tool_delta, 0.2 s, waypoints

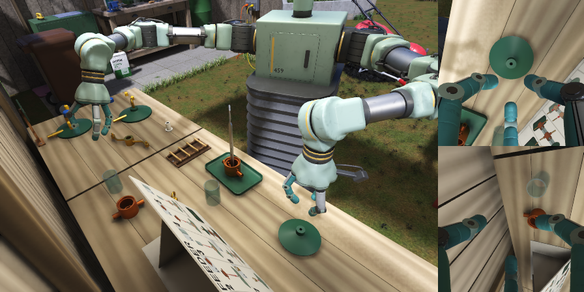R -416 417 641, -19 89 -41, 97 23 3, 69, tips 0 -43 146, 37 21 146, -37 21 146. L 182 506 410, 2 100 1, 13 1 -99, 39, tips 0 27 147, 23 -13 146, -24 -14 146. Base. Camera 663, -4 61 79, 100 7 0

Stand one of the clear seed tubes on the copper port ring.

R526515558500500500501t500500500i500500500m500500500 L500500500500500500501t500500500i500500500m500500500 B500500500
